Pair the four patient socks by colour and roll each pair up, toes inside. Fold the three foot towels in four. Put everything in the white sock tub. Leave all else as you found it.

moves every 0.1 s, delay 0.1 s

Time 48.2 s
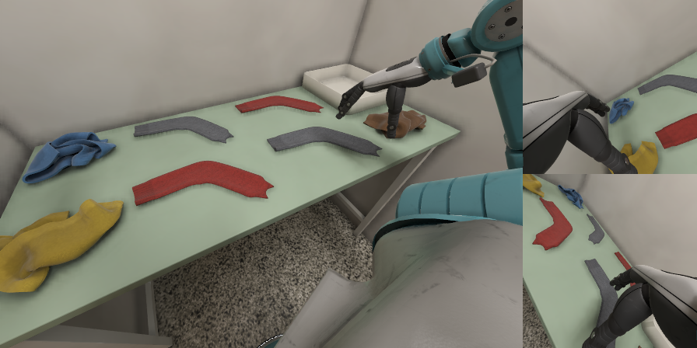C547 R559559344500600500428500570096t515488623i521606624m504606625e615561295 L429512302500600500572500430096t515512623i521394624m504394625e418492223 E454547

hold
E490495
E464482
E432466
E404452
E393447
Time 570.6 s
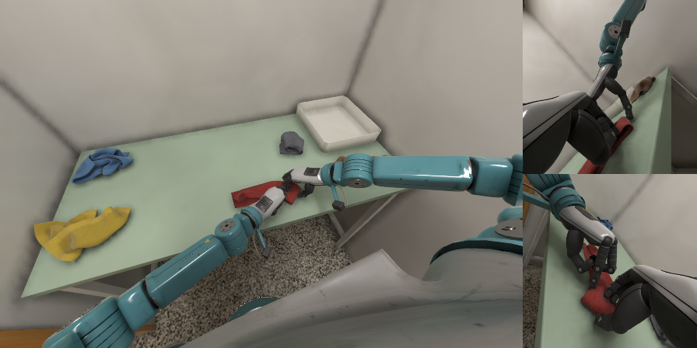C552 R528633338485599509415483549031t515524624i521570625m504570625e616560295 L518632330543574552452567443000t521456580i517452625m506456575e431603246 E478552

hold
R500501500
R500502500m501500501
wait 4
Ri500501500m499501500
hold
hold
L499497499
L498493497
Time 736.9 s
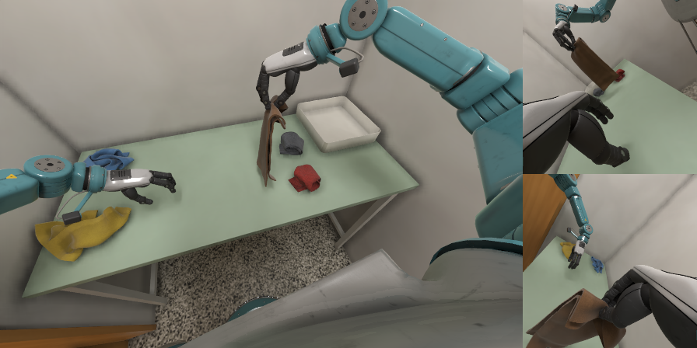C552 R506562354480598504404479518003t513535624i521551625m506553626e599543317 L426617325522597512414525456058t515490625i521416626m504417625e380544250 E478552

hold
hold
hold
hold
hold
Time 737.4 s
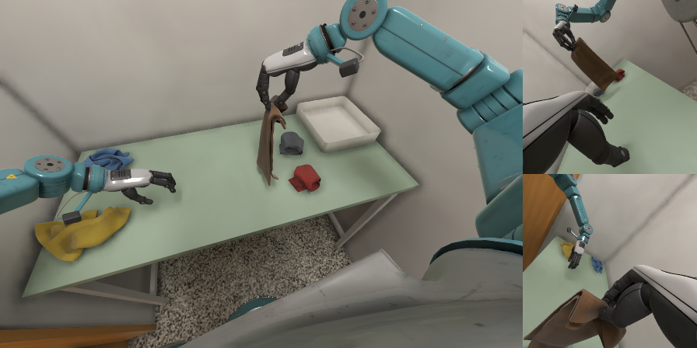C552 R506562354480598504404479518003t513535624i521551625m506553626e599543317 L426617325522597512414525456058t515490625i521416626m504417625e380544250 E478552

hold
hold
hold
hold
hold
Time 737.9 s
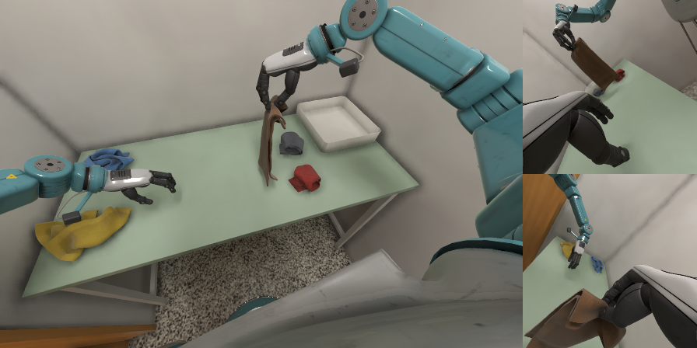C552 R506562354480598504404479518003t513535624i521551625m506553626e599543317 L426617325522597512414525456058t515490625i521416626m504417625e380544250 E478552

hold
hold
hold
hold
hold
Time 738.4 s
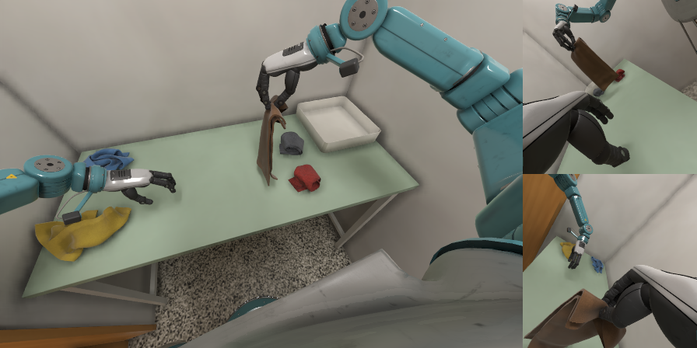C552 R506562354480598504404479518003t513535624i521551625m506553626e599543317 L426617325522597512414525456058t515490625i521416626m504417625e380544250 E478552

hold
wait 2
R499500503501502501500
R499500506501505502500
R498501510501507504500
R496501513502509505500
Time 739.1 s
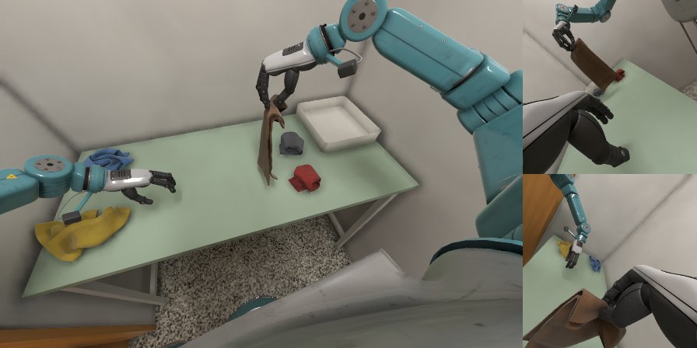C552 R506562355478598505405478521003t513535624i521551625m506553626e599543317 L426617325522597512414525456058t515490625i521416626m504417625e380544250 E478552

R495501516503511506500
R495501517503512507500
R495502518503512507500e502500499
R494502518503512506500
R494501519504512506500
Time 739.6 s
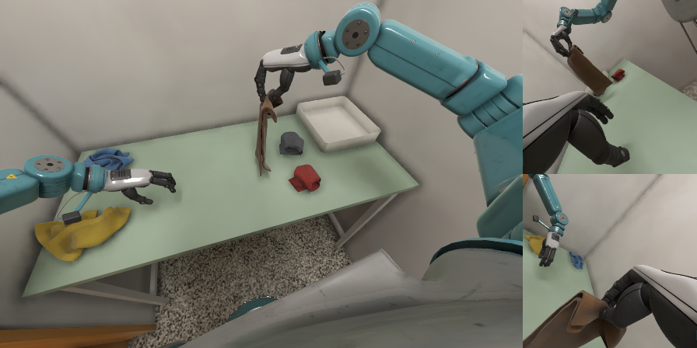C552 R503563364470594514413467537003t512535624i520551625m506554627e600544316 L426617325522597512414525457058t515490625i521416626m504417625e380544250 E478552

R494501518504511506500
R494502518503511506500
R494503518503510506500
R494503518503510505500
R494503518503510505500
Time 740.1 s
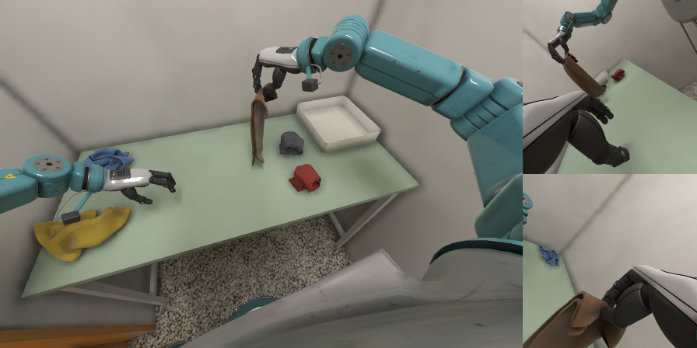C552 R499563374464590526427456551003t511535624i520551625m506554627e598546317 L426617325522597512414525456058t515490625i521416626m504417625e380544250 E478552

R493502517503509504500
R494502518503509504500
R493503518504508503500
R493503519504508503500
R493503519503508503500i499479490
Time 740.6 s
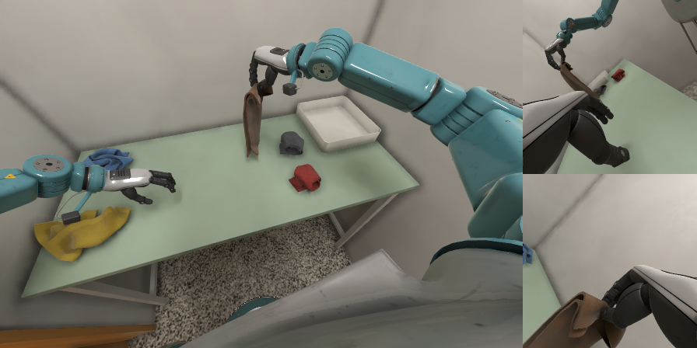C552 R496565384463585537439448560003t511535624i520551625m506555627e593551320 L426617325522597512414525456058t515490625i521416626m504417625e380544250 E478552

R492503520503507503500
R492503522504507502500
R491504523504508502500t508534485
R491504523504508502500
R491504523504507502500
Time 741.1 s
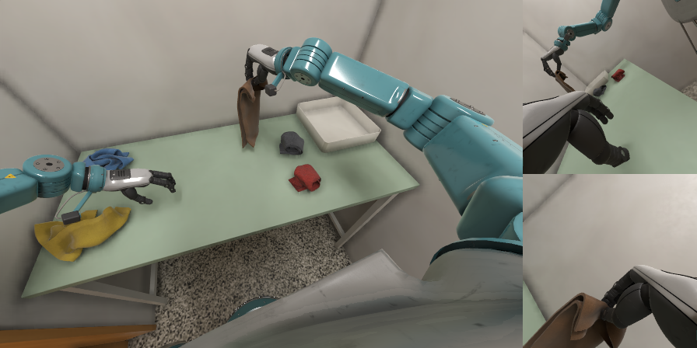C552 R492566396465581547450442564003t511535624i520550625m506554627e584556323 L426617325522597512414525456058t515490625i521416626m504417625e380544250 E478552

R491504523504507502500e479506505
R491504523503507502500
R491504523503507502500m499484492
R491505522504506502500
R492505520504506502500
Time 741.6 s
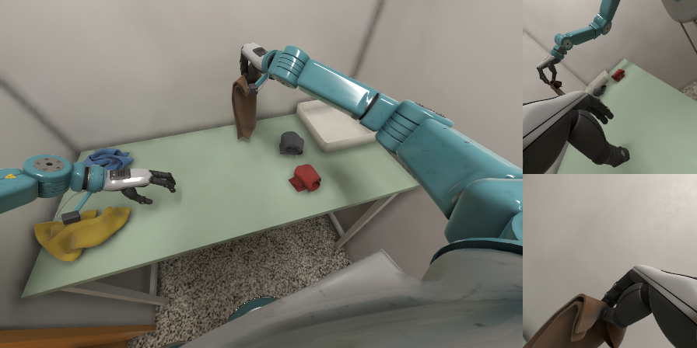C552 R487568408468577555461436566003t510535624i520550625m505555627e572560325 L426617325522597512414525456058t515490625i521416626m504417625e380544250 E478552

R493505519503506502500
R493506517502505501500
R493506515502504501500i499479490
R495505512502504501500
R496506509502503501500t509535485i499479489
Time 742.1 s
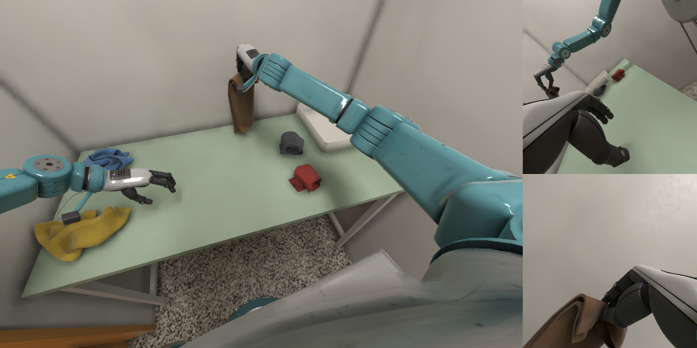C552 R484571418472574562468432566002t510535624i520550625m503554627e560563326 L426617325522597512414525456058t515490625i521416626m504417625e380544250 E478552

R497506507502502501500i498479489
R499506504501502501500
R501507498499502500500m502484491
R503508492498501499500
R506509488496500498500
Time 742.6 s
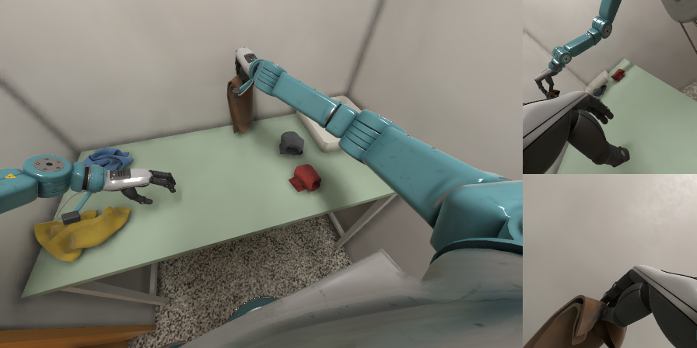C552 R483574421474573564472431567002t511535624i522550625m504554627e556565325 L426617325522597512414525456058t515490625i521416626m504417625e380544250 E478552

R507510484495500498500
R508510481494500497500m497484492
R508511480493499497500e518499499
R508510482493499497500t508536484e517497499
R508507483493500498500m502485492
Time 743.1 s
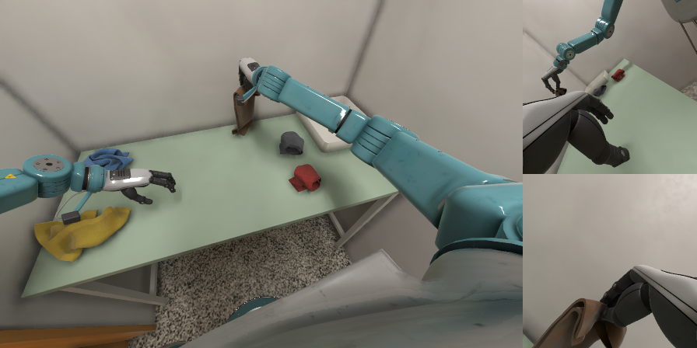C552 R486580412477579557469439573002t510534625i522549625m503553627e564567324 L426617325522597512414525456058t515490625i521416626m504417625e380544250 E478552

R507507483493500497500i497479489
R507506483493500497500
R507505483493500497500
R507505483492500497500
R507506484492500497500
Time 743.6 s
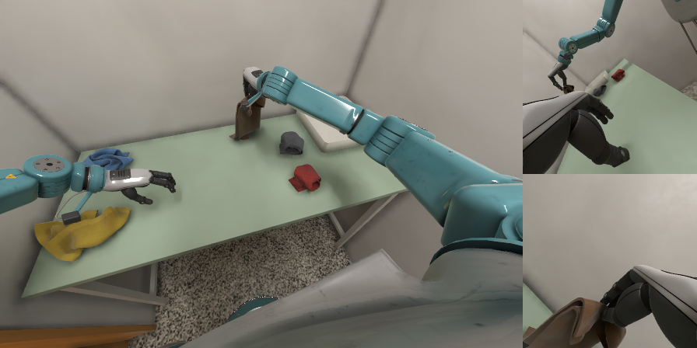C552 R490584403481586546466450580002t510533625i521548625m503552627e570566323 L426617325522597512414525456058t515490625i521416626m504417625e380544250 E478552

R507507485492500497500
R506508485492500497500
R506510486493501497500t509538483
R506511486492500496500
R506513487492500496500
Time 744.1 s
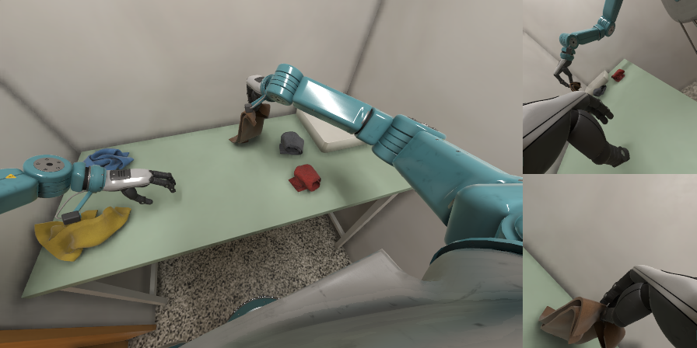C552 R494588394486593534464463586001t510533625i521548625m503551626e574566323 L426617325522597512414525456058t515490625i521416626m504417625e380544250 E478552

R505513488492500497500
R505514488492500497500
R506514488493500497500e504498500
R505514487493500497500
R505513487494500497500
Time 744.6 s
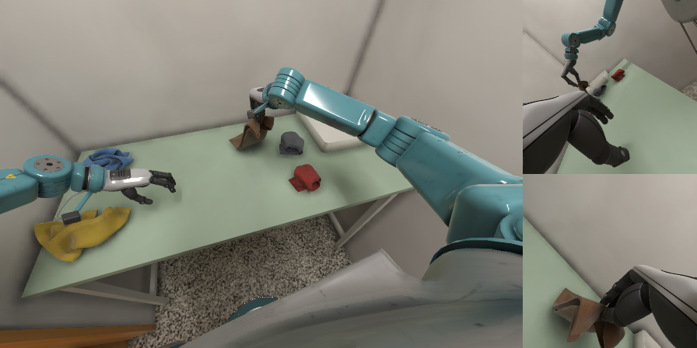C552 R497596387491597521462477590001t510533625i521548625m503551626e576566322 L426617325522597512414525456058t515490625i521416626m504417625e380544250 E478552

R505514487494500498500
R506514488494500498500
R506514488495500498500
R505514488495500498500
R505515488495500498500
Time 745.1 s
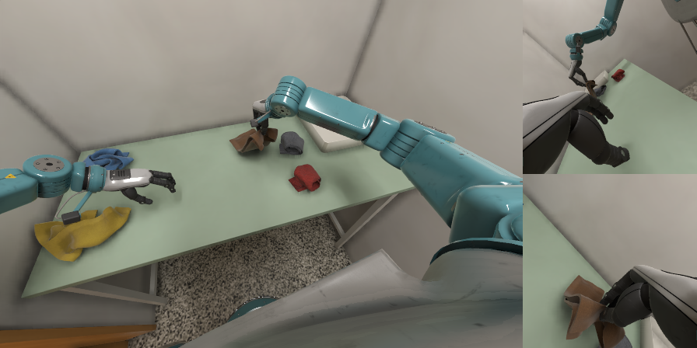C552 R500603380495599511461488591001t510533625i521547625m503550626e578567321 L426617325522597512414525456058t515490625i521416626m504417625e380544250 E478552

R505514488494500497500
R505514488494500497500
R504513489494500497500
R504512491495501498500
R503509493496500498500
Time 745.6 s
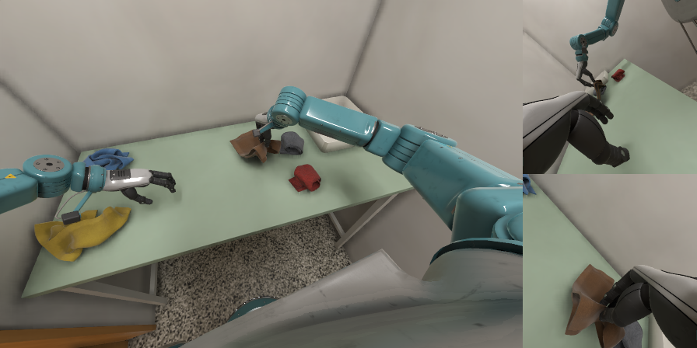C552 R503610373500600501461499592001t510533625i521547624m503550626e579569320 L426617325522597512414525456058t515490625i521416626m504417625e380544250 E478552

R502507495497500499500
R501504497498500499500
R501501499
hold
hold
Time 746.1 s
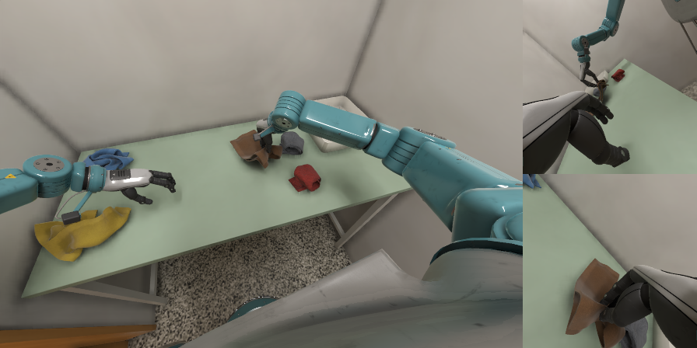C552 R504613371502600497461504592001t510533625i521547624m503550626e579569319 L426617325522597512414525456058t515490625i521416626m504417625e380544250 E478552

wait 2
R499499503499499500500
R498498505499497500500
R496498508499494500500
R496497511499493500500
R495497513498493500500
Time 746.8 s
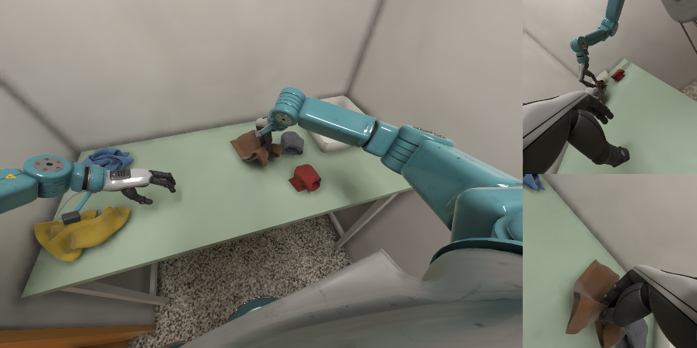C552 R503613373502600496457505590001t510533625i521547624m503550626e578569320 L426617325522597512414525456058t515490625i521416626m504417625e380544250 E478552

R494498514498494500500
R493499514499496500500
R493500514
R493502514
R492503513
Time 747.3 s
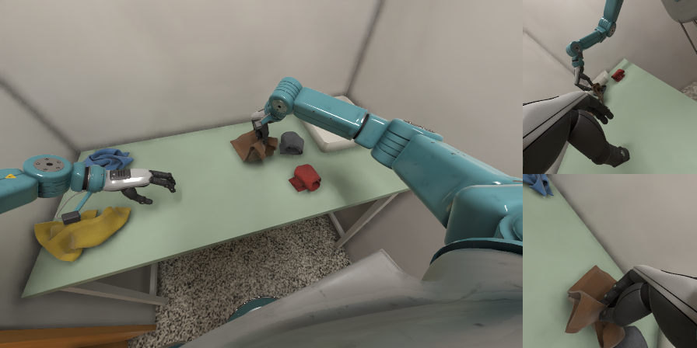C552 R500612380503600494449507586001t511533625i521547624m503550626e573567323 L426617325522597512414525456058t515490625i521416626m504417625e380544250 E478552

R492505513
R492505513
R491505512
R491506512
R493507512
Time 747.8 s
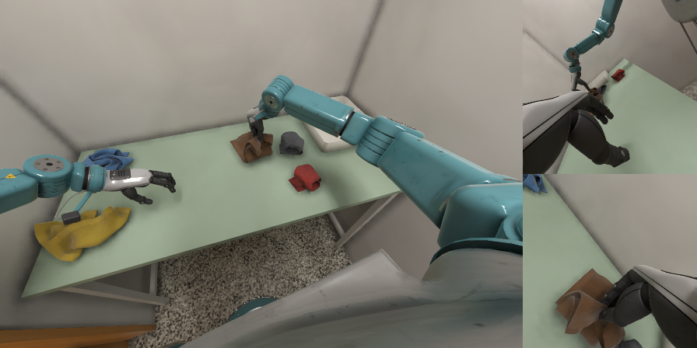C552 R496614387503600494449507586001t511533625i521547624m503550626e564567324 L426617325522597512414525456058t515490625i521416626m504417625e380544250 E478552

R494507511
R493507510501500500500
R494508510502500500500
R494510510502500501500
R494511509502500501500
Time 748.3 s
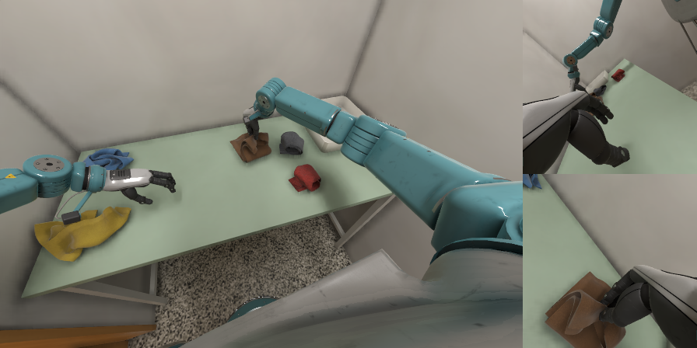C552 R492618393503600495449506586001t511533625i521547624m503550626e556567325 L426617325522597512414525456058t515490625i521416626m504417625e380544250 E478552

R495512509502500501500
R495512508502500501500
R496512508502500501500
R496511507502500501500
R497509505502500501500
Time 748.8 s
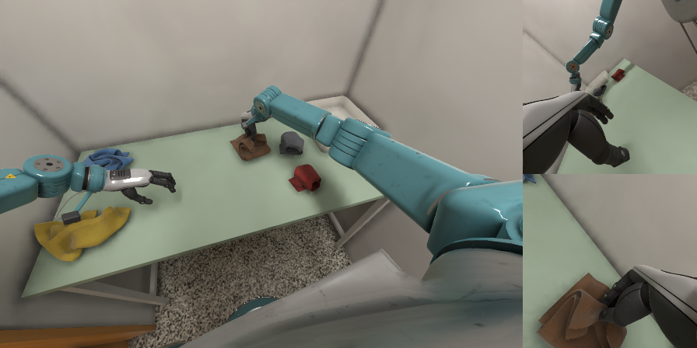C552 R489624397501600498449502586001t511533625i521547624m503550626e550568324 L426617325522597512414525456058t515490625i521416626m504417625e380544250 E478552

R498507503
hold
hold
hold
hold
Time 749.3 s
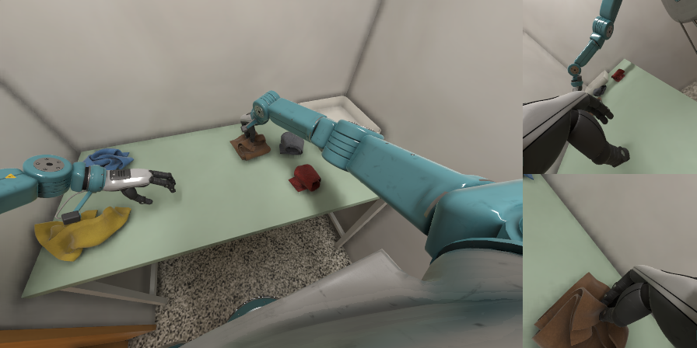C552 R488627399500600500449500586001t511533625i521547625m503550626e547568323 L426617325522597512414525456058t515490625i521416626m504417625e380544250 E478552

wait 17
Rt508533486i498485493m502492495
R499499501t506512495i500505500m501509499
R499498501t504486499i500529502m500524501
R499498500t504476499i500534500m500526500
R500499500t503471500i499530498m500520499
R500499500t501484500i500514498m500514499
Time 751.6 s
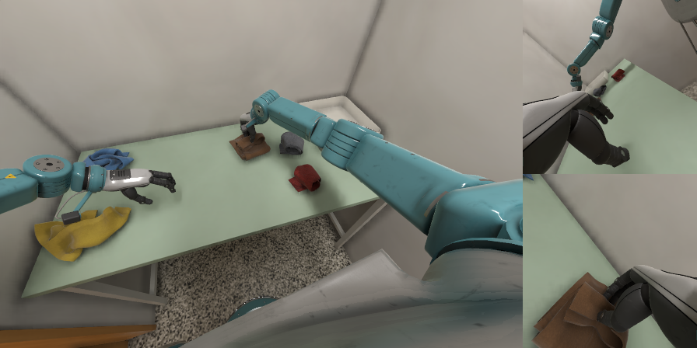C552 R488627399500600500449500586033t514523624i521572627m504571626e547568323 L426617325522597512414525456058t515490625i521416626m504417625e380544250 E478552

R499498500t500495500i500504500
R499498500t500501500m500504500
R500498500501499500500
R500498500t500501500i500499500
R500499500500500500500
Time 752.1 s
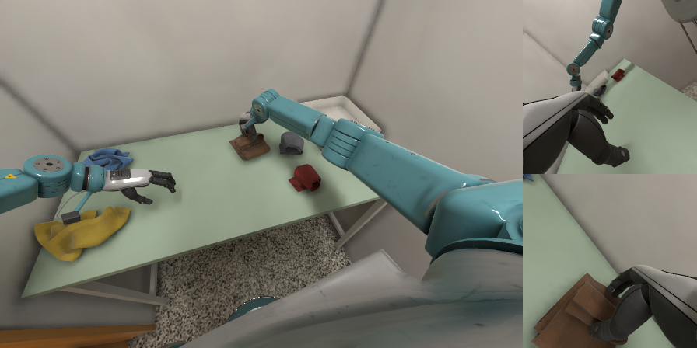C552 R488626399500600500449500586061t515509624i521585625m504585625e547568324 L426617325522597512414525456058t515490625i521416626m504417625e380544250 E478552

R499499500
R499499500
hold
hold
R500497500
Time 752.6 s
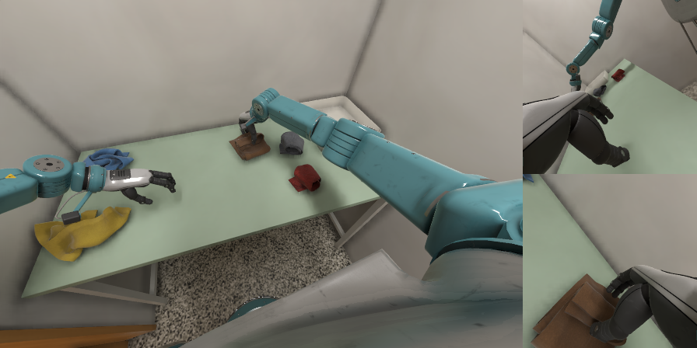C552 R488625399500600500449500586060t515509624i521584625m504585625e547568324 L426617325522597512414525456058t515490625i521416626m504417625e380544250 E478552

R500494500
R500490500501500500500e506494503
R501487499
R501485499501500501500
R501484499501500502500
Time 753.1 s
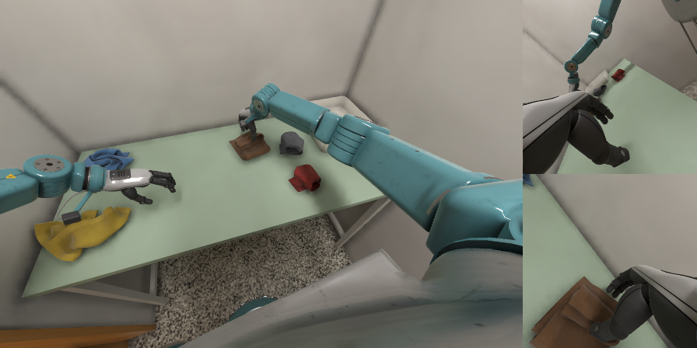C552 R488621399500600501449499586060t515509624i521584625m504585625e549566325 L426617325522597512414525456058t515490625i521416626m504417625e380544250 E478552

R501483499502500502500
R501484498502500501500
R502485496503500501500
R504485494503500502500
R506486491504500503500
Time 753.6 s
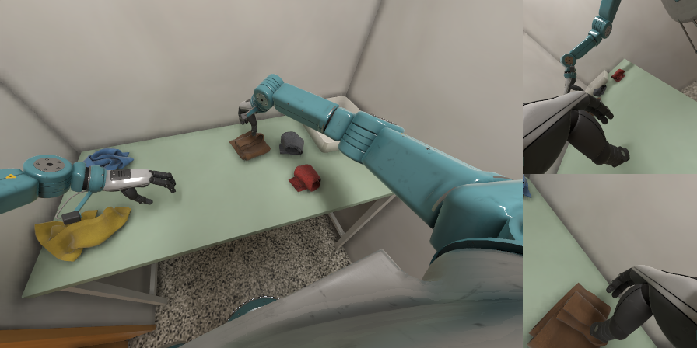C552 R488612398497600506449494586060t515509624i521584625m504585625e555565325 L426617325522597512414525456058t515490625i521416626m504417625e380544250 E478552

R506486490504500503500
R506488490504500503500
R505489490504500502500
R505492492504500502500
R503495494
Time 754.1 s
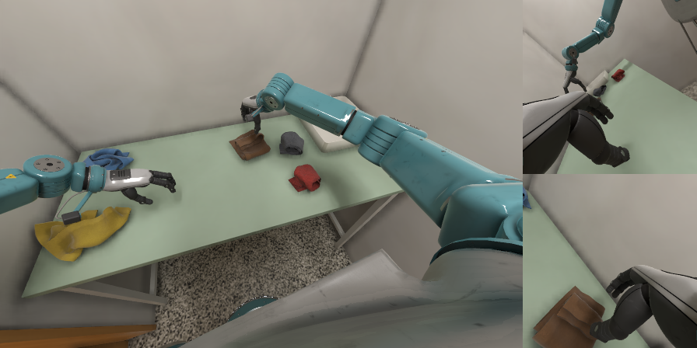C552 R491606393492599514449484585060t515509624i521584625m504585625e566566324 L426617325522597512414525456058t515490625i521416626m504417625e380544250 E478552

R502497497501500501500
R500499499
hold
hold
R500502500t500506500i500494500m500494500
R500504500t500512500i500489500m500489500
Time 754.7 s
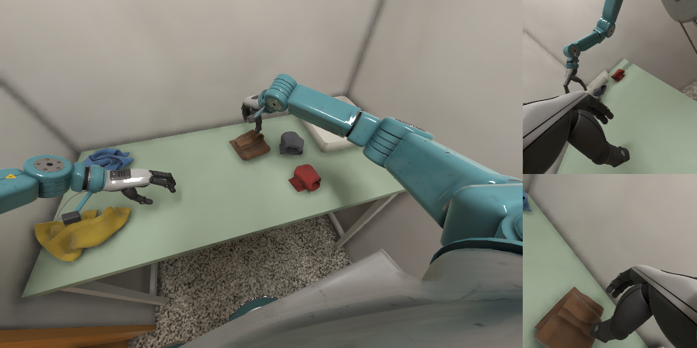C552 R492605392491598515450482585060t515509624i521584625m504584625e569567323 L426617325522597512414525456058t515490625i521416626m504417625e380544250 E478552

R500507499t500512500i500488500m500488500
R500510499499499500500t500511500i500488500m500488500
R500511499t500509500i500488500m500488500
R500512499t500509500i500495500m500495500
R500512499t500502500i500496500m500495500
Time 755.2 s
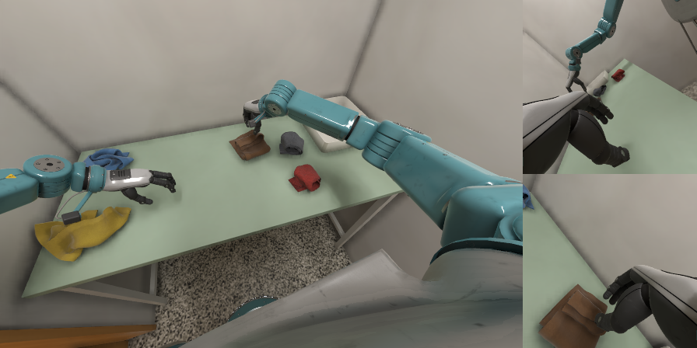C552 R492609392491599514449483584025t515526624i521565626m504566625e569568323 L426617325522597512414525456058t515490625i521416626m504417625e380544250 E478552

R500512499499499499500t500503500i500498500m500498500
R500512499t500502499i500496499m500498499
R500512499t501513496i500491497m500496498
R500512500t500501500i500499500m500499500
R500512500t500507499i500496499m500497500
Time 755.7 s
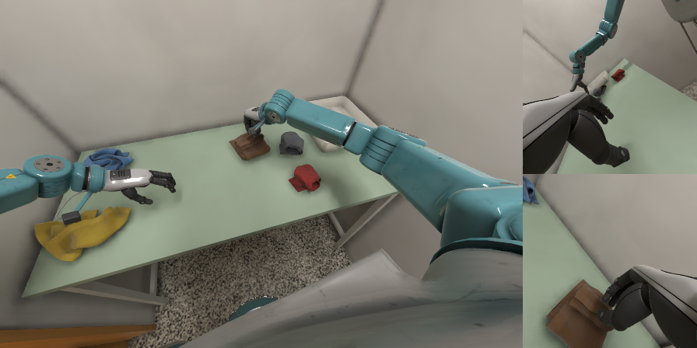C552 R492616391492599513448484584010t516535622i521558624m504561624e568571322 L426617325522597512414525456058t515490625i521416626m504417625e380544250 E478552

R500512500t501513496i499492497m500495498
R500512499t499497501i500504501m500502500
R500512500m500504501
R500512500t499490503
R500512500
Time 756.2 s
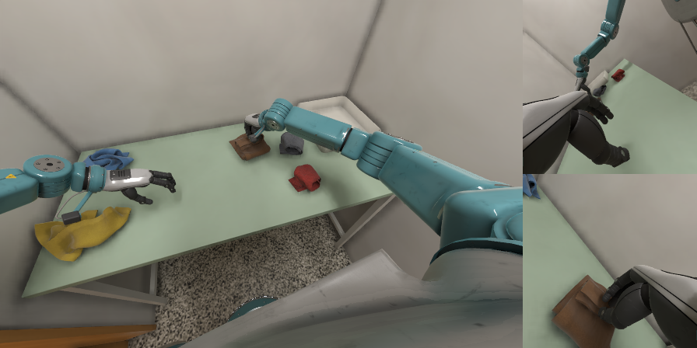C552 R492622391492599513448484584013t515534624i521562625m504562625e567573321 L426617325522597512414525456058t515490625i521416626m504417625e380544250 E478552

R500513500
R500512500
R500512500e498501500
R500511500
R499510500
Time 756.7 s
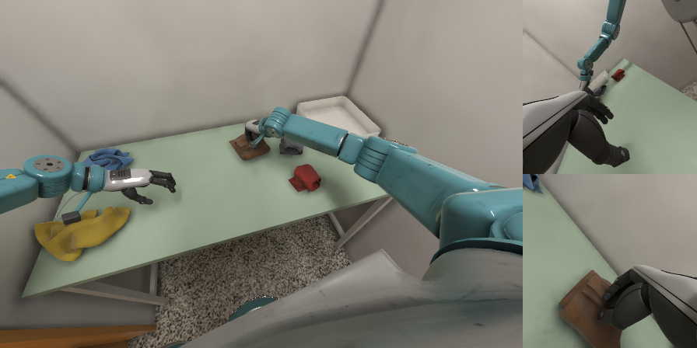C552 R492628391492599513448484584017t515531624i521563625m504563625e566575320 L426617325522597512414525456058t515490625i521416626m504417625e380544250 E478552

R500508500
R500506500
R500504500
hold
Rm500500501
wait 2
R500500500500500500500t500499500
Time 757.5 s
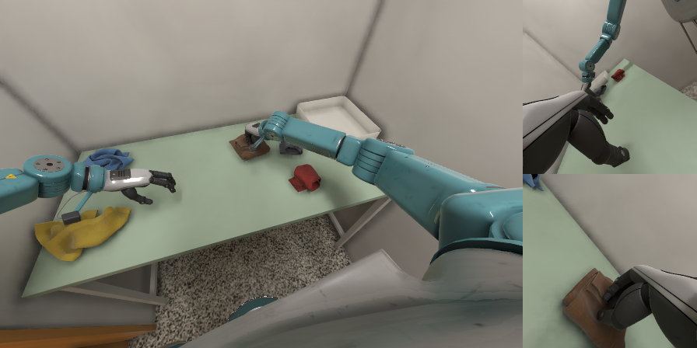C552 R492631391491599514448484584016t515531624i521563625m504562625e565576319 L426617325522597512414525456058t515490625i521416626m504417625e380544250 E478552

hold
Rm500501500
R500502500
R500500500
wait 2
Rt501500500
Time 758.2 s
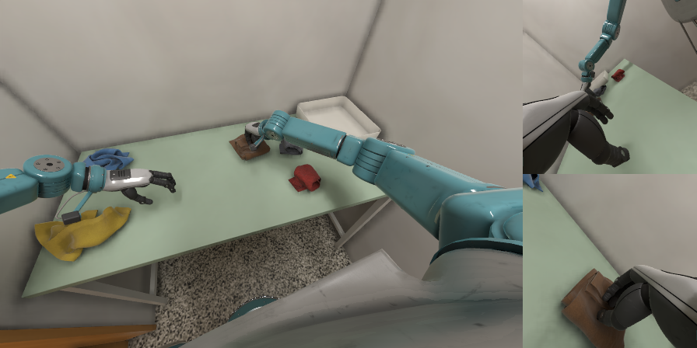C552 R492630391491599514448484584017t515530624i521562625m504563625e565576319 L426617325522597512414525456058t515490625i521416626m504417625e380544250 E478552

hold
R500502500t501494500i500508500m500508500
R500504500498500499500t500486500i500515500m501515500
R500504500497500498500t500479500i500522500m501522499
R500502501497500498500t500474499i500526498m501525498
R499502502t500476499i500521498m500521498
R499502502498499499500t500483498i500514498m500513499
